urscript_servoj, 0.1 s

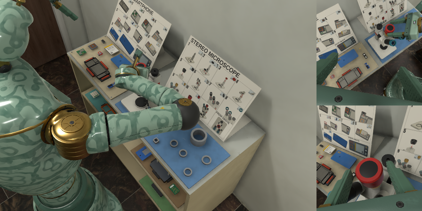R joints 89 39 -104 123 37 -70 -77, 514 -66 263, 75 35 -56, 43 -90 1, 62. L joints 93 54 -50 118 130 -106 -143, 454 175 496, 40 -46 -79, -85 -50 -14, 110. Torso joints 368. Base. Camera -123 -657 1139, 48 37 -80, 61 -79 0
servoj([1.5479, 0.6817, -1.8200, 2.1506, 0.6398, -1.2198, -1.3380]) # right
rq_move(112) # right
servoj([1.6190, 0.9368, -0.8806, 2.0545, 2.2611, -1.8552, -2.4945]) # left
rq_move(0) # left
set_torso([0.368])
set_base([0.000, 0.000, 0.0000])

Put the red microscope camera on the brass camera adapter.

servoj([1.6011, 0.7293, -1.7841, 2.2627, 0.7648, -1.3817, -1.2569]) # right
rq_move(91) # right
